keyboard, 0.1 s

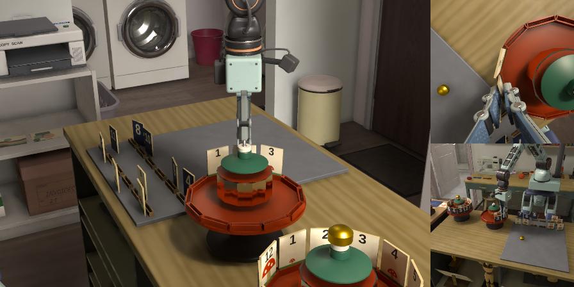R 41 441 978, 0 100 0, -3 0 -100, 9. Base. Camera 582, -1 40 92, 100 3 0

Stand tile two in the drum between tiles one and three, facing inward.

> z7
